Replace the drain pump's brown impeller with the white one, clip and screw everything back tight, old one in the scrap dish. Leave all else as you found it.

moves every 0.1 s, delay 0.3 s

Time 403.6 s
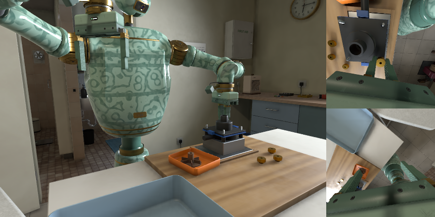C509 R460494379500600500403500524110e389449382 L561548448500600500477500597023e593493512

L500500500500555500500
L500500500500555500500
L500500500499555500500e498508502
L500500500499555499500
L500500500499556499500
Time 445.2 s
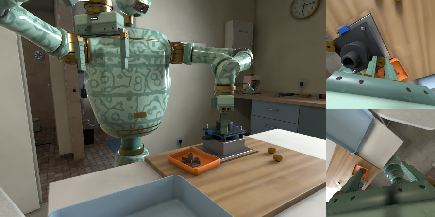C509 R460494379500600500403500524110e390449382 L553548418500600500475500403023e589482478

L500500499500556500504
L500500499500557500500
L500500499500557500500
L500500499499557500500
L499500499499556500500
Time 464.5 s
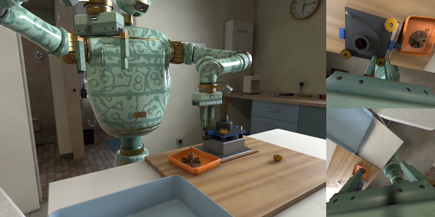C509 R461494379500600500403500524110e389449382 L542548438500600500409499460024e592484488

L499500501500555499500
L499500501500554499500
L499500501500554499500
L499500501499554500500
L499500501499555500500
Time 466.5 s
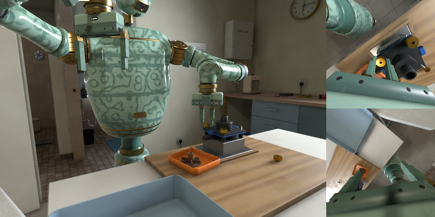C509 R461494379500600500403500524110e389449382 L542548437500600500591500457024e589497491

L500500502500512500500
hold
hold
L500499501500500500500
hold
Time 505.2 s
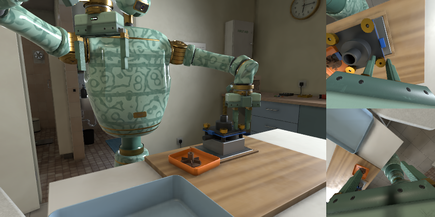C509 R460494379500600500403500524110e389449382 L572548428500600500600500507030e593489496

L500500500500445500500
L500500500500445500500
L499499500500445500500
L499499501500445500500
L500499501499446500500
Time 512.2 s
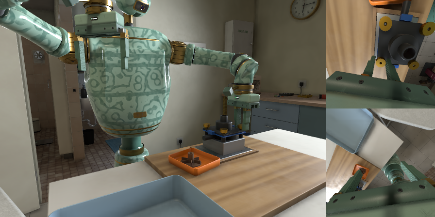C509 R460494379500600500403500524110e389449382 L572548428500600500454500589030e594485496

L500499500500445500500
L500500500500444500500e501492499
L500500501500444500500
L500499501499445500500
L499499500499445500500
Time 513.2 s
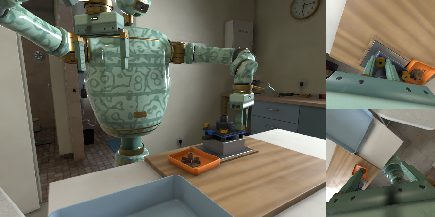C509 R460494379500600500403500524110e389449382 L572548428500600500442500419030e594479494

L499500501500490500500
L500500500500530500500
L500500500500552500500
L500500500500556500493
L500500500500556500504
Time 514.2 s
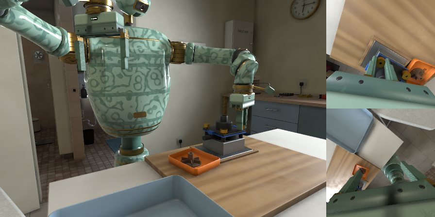C509 R460494379500600500403500524110e389449382 L572548428500600500425500434022e594480495

L500500501500556499500
L500500501500555499500
L500500501500556499500
L500500501500556499500
L500500501500555499500
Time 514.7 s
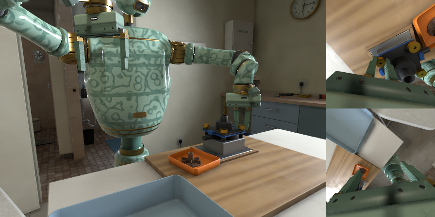C509 R460494379500600500403500524110e389449382 L572548428500600500404500530022e594482495

L500500500500555499500
L500500500500556500500
L500500500500556500500
L501500501500556500500
L501500500500556500500
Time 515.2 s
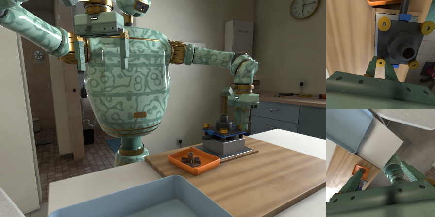C509 R460494379500600500403500524110e389449382 L572548428500600500475500597022e594485496

L500500500500555500500
L500500500499556500500
L500500500499555500500
L500500500500556500500
L500500500500556500500
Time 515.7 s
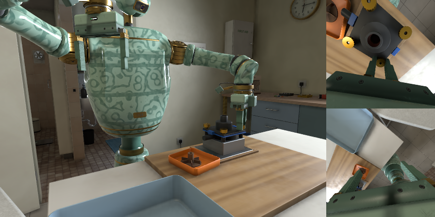C509 R460494379500600500403500524110e389449382 L572548428500600500570500571022e593488496

L500500500499556500500
L500500500499555500500
L500500500500552500500
L500500500500534500500
hold
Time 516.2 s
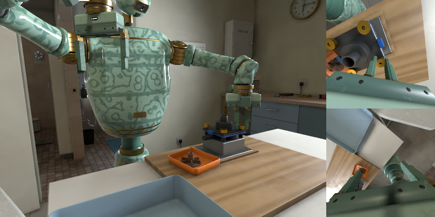C509 R461494379500600500403500524110e389449382 L572548428500600500598500478022e592491497

hold
hold
L500500500500477500510e501495499
L500500500500455500508
L500500501500445500500
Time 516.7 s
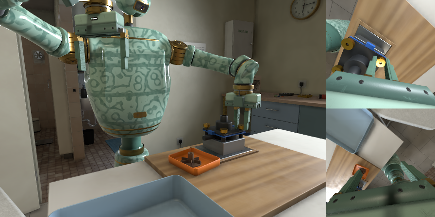C509 R460494379500600500403500524110e389449382 L572548428500600500575500434022e592492497

L499500501500445500500
L500499500500445500500
L500499500500445500500
L500499500500444500500
L499500501500445500500
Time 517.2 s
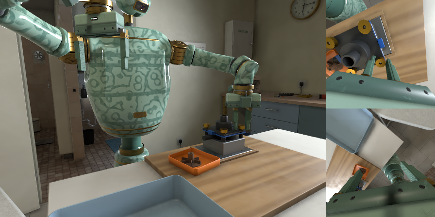C509 R460494379500600500403500524110e389449382 L572548428500600500600500501030e593490496

L500500500500445500500
L500499500500444500500
L500499500500444500500
L499499501500444500500
L499500501500445500500
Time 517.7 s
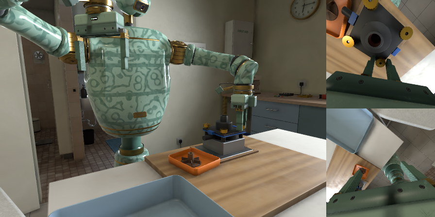C509 R460494379500600500403500524110e389449382 L572548428500600500552500585030e593487496

L500500500500445500500
L500499500500445500500
L499499500500444501500
L500499500499445500500e501492499
L500500501500445500500
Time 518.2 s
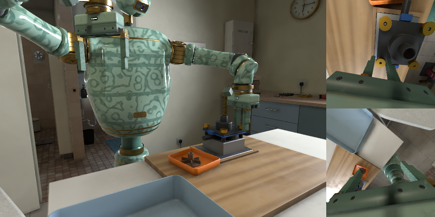C509 R460494379500600500403500524110e389449382 L572548428500600500454500589030e594485496

L500499501500444500500
L500500500500445501500
L500499500499445500500
L499500500500444500500
L499499500500445500500
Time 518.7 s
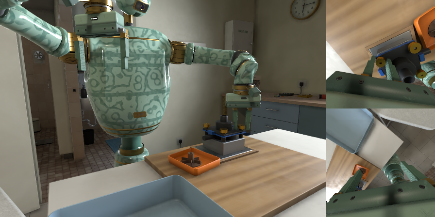C509 R460494379500600500403500524110e389449382 L572548428500600500400500507030e594482495

L500499501500444501500
L500499500499445500500
L500500500499444500500
L500500500500445500500
L500499501500451501487
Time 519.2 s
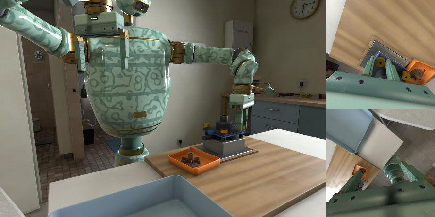C509 R460494379500600500403500524110e389449382 L572548428500600500441500419030e594480494

L499499500500489500500
L500500501500531500500
L500500501500552500500
L500500501500555500500e500502501
L500500500500555500500
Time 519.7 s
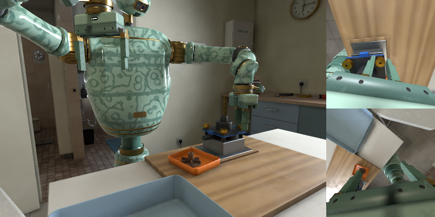C509 R460494379500600500403500524110e389449382 L572548428500600500514500401030e594478494

L500500500500556500500
L500500500500556499492
L500500500500555499500
L500500501500555499500
L500500501500556499500
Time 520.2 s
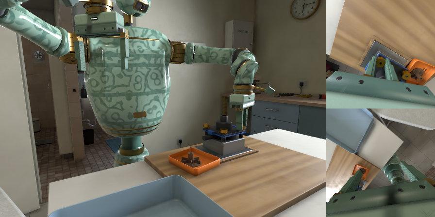C509 R460494379500600500403500524110e389449382 L572548428500600500425500434024e594480495

L500500501500556499500
L500500501500557499500
L500500501500557499500
L500500501500555499500
L500500500500556499500
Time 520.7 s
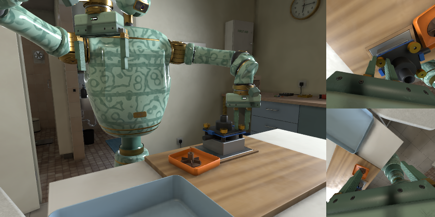C509 R460494379500600500403500524110e389449382 L572548428500600500404500529024e594483495

L500500500500555499500
L500500500500555500500
L500500501500556500500
L500500501500555500500
L500500500500555500500
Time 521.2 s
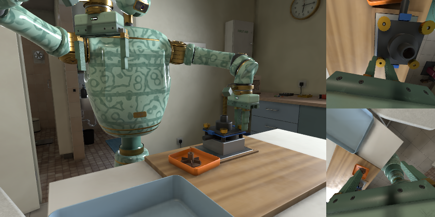C509 R460494379500600500403500524110e389449382 L572548428500600500475500597024e593485496

L500500500500556500500
L500500500500555500500e500502501
L500500500500556500500
L500500500499555500500
L500500500499556500500
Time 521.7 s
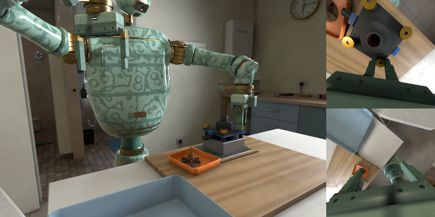C509 R460494379500600500403500524110e389449382 L572548428500600500562500578024e593488496

L500500500500556500500
L500500500500556499500
L500500500500552500500
L500500500500534500500
hold
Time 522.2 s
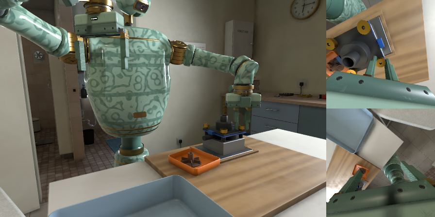C509 R460494379500600500403500524110e389449382 L572548428500600500598500478024e592490496

L500500501500502500500
hold
L500500501500496500510
L500500500500477500506
L500500500499457500500
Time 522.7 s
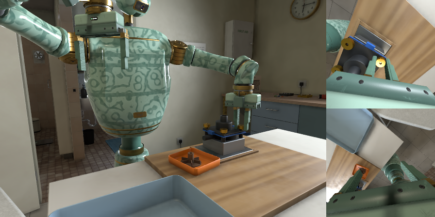C509 R460494379500600500403500524110e389449382 L572548428500600500575500434024e592492497

L500499500499447500500
L499499501500444500500
L499499500500445500500
L499500500500445501500
L500500500500444501500
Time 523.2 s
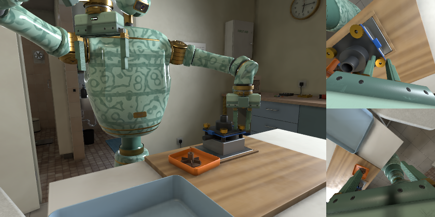C509 R461494379500600500403500524110e389449382 L572549428500600500595500470030e593491497

L500499501500444500500
L500499500500444500500
L499499500500444500500
L500500500500445500500
L500500501500445500500e501492498
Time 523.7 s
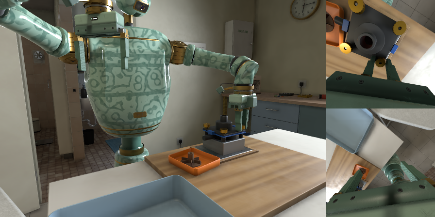C509 R461494379500600500403500524110e389449382 L572549428500600500568500573030e593488496

L500499500500445500500
L499499500500444501500
L499500500500444501500
L500499501500445500500
L500499500500445500500
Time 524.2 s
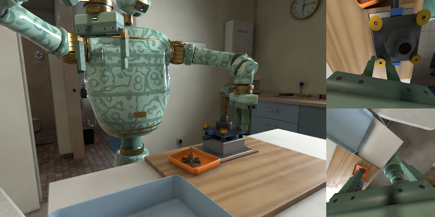C509 R461494379500600500403500524110e389449382 L572549428501600500473500596030e594485496

L500500500500445500500
L500500500500444500500
L500500501500444500500
L500499500499444500500
L499499501499444501500
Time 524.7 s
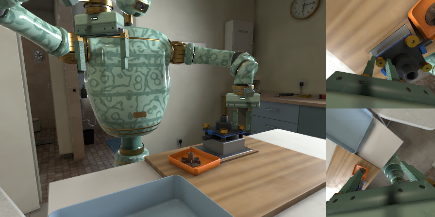C509 R460494379500600500403500524110e389449382 L572549428500600500407500537030e594483495

L499499501500444501500
L500499500500445500500
L500500500500445500500
L500500500500445500500
L500499500500444500500e501492499
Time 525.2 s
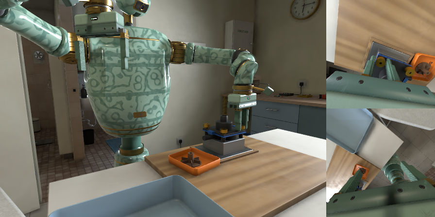C509 R460494379500600500403500524110e389449382 L572549428500600500420500440030e594480495

L500499500499452500470
L500499500499491500500
L500500500500531500500
L500500500500552500500
L499500500500556500500
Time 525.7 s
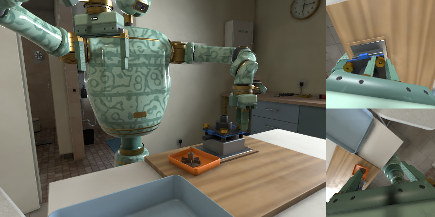C509 R460494379500600500403500524110e389449382 L572549428500600500516500401024e594477494

L499500500500557500500
L500500500500557500500
L500500501500556500500
L500500501500556499500
L500500501500557499500
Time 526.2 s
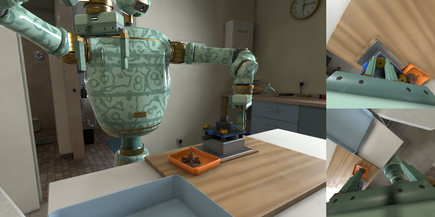C509 R461494379500600500403500524110e389449382 L572549428500600500447500415024e594480495

L500500501500556499500
L500500501500556499500
L500500501500557499500
L500500501500557499500
L500500501500555499500
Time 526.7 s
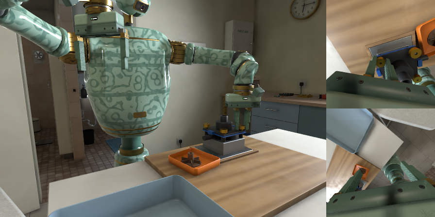C509 R460494379500600500403500524110e389449382 L572549428500600500401500512024e594483495

L500500501500549499500
L500500501500540499500e500500500
L500500501499536499500
L500500501499534499500
L500500501500526500500
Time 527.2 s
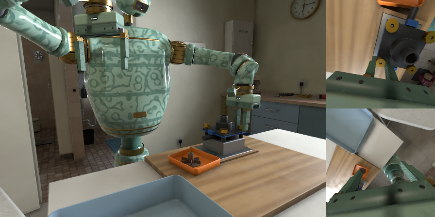C509 R460494379500600500403500524110e389449382 L572549428500600500456500590024e594485496

L500500500500518500500
L500500500500513500500
L500500501500512500500
L500500501500513500500
L500500500500500500500
